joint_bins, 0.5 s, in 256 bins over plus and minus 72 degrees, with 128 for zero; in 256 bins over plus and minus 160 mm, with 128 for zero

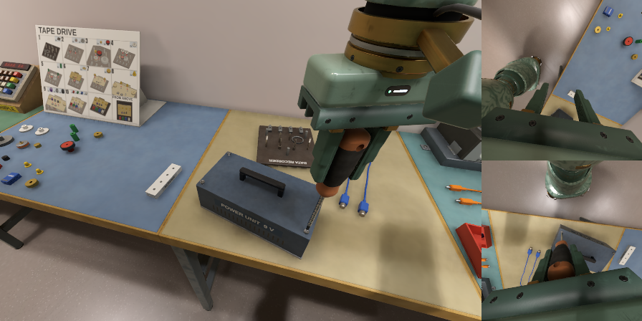R joints 143 35 -94 119 -89 111 -139, 376 -113 1079, 0 1 -100, -11 99 1, 33. L joints 148 64 -101 101 -127 152 -113, 439 361 1123, -1 -1 -100, 100 0 -1, 50. Torso joints 214. Base. Head 0 43. Camera 205 0 1252, 73 0 -68, 0 -100 0

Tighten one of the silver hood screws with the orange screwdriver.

126 129 127 130 127 126 132 0 128 128 128 128 128 128 128 117 128 128 128 128 128 128
